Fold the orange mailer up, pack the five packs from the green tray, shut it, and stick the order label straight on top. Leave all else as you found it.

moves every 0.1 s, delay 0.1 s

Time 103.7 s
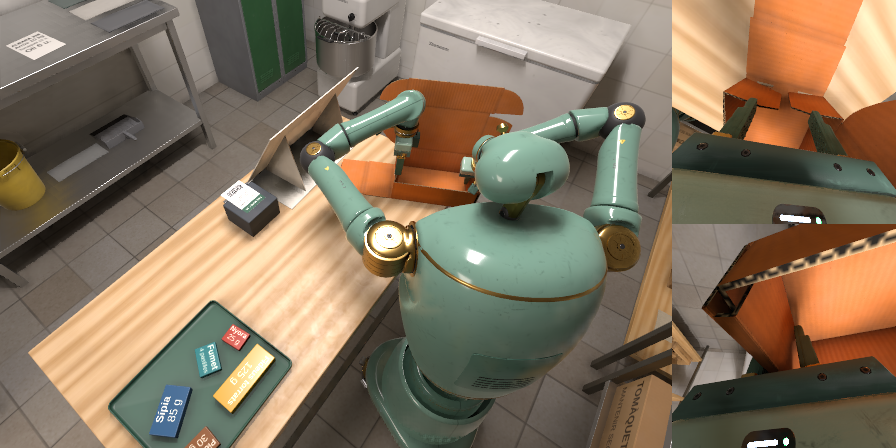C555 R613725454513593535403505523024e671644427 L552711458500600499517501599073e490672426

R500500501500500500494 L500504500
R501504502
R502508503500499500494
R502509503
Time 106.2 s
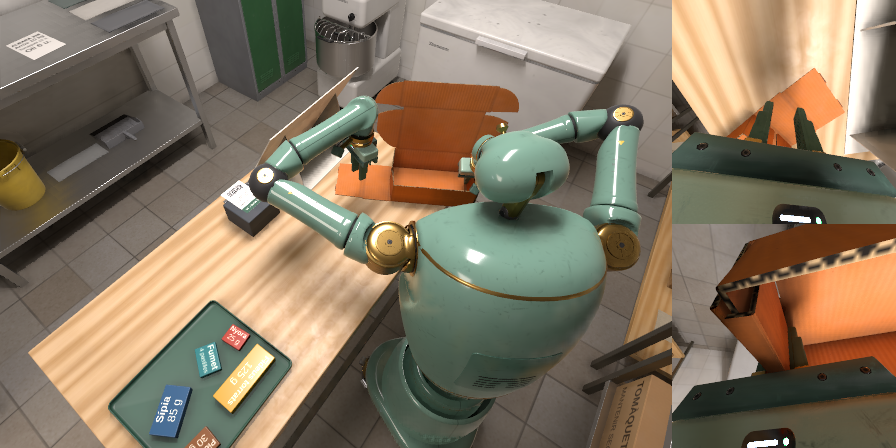C555 R609726456508593537400505507012e672647429 L515702437501600500445501584023e459664391

R477500512500484500500 L469505477499480500493
R474500515500484500500 L470506479500481501500
R475500515501485500500 L473509484500481501494
R478500513501488501500 L478511488499481500500
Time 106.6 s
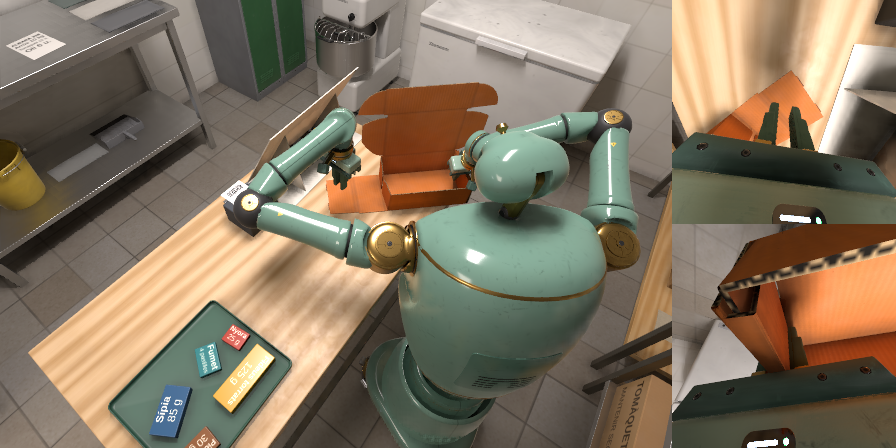C555 R599726462499593537402506483012e668652432 L502704428501600500424500565010e453669375

R484501509501492501500 L485511492499481500497
R491502506501495500500 L489510495500481500500
R496501503 L492510497500481501497
R499501500 L492511498500481501500
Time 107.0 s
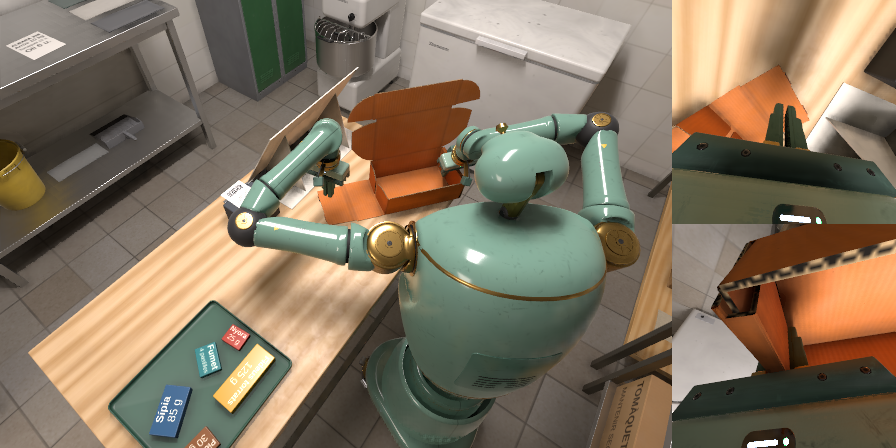C555 R593726465494593537404505472012e665655433 L496709425501600500408501540000e452672369

R501504500 L492513499500481500500
R502507501 L493514499500481500500
R503507502 L494514499500481500500
R503507502501500500510 L494514500500481500500
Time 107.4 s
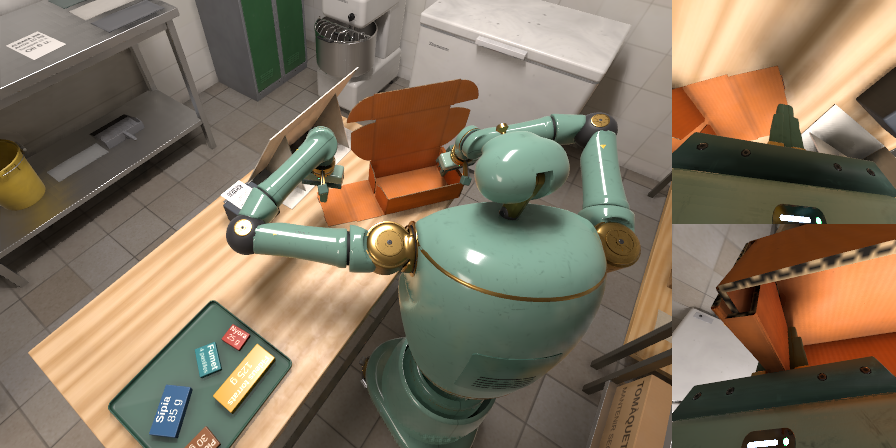C555 R593726466494593537404505472012e665655433 L493715424500600500401500512000e452674366

R502507502501500500506 L494514501501481500500
L495515501501481500500
L494515501500481500500
L494513501500483500500
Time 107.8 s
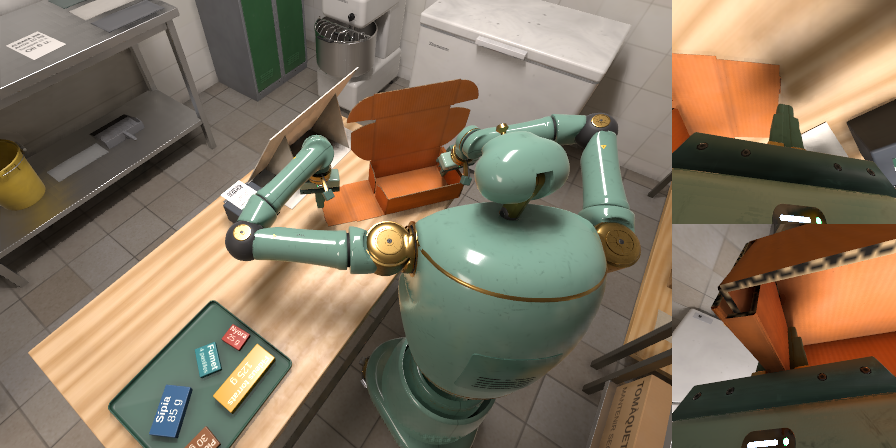C555 R593726466494593536404504472012e666656433 L490723424500600500402500479000e452675363

L497508501500490500500
hold
R502506501
L500499501
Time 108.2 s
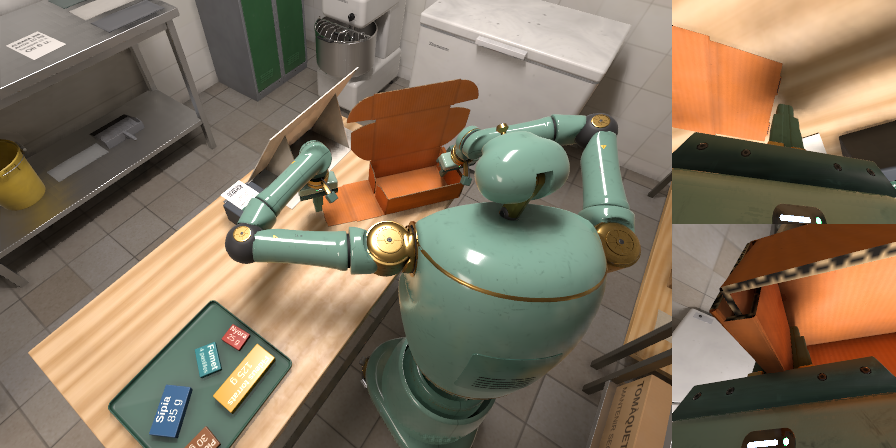C555 R593727466494593537404505472018e666656433 L489725424500600500405500470000e452675363

hold
hold
hold
R501505501 L499508510504502502500
L497516518507503503500
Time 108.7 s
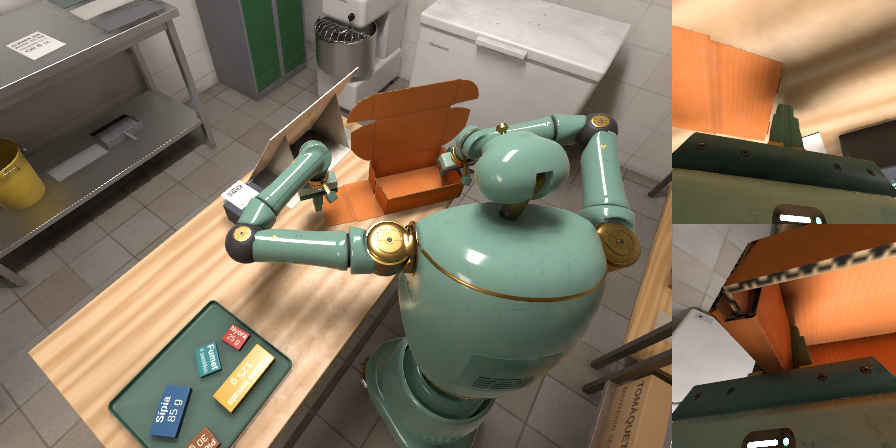C555 R593727466494593536404505472018e666656433 L489725425500600501404500471000e452675363

L498516514505502502500
R501504501 L500511506
L503506502
L504503501
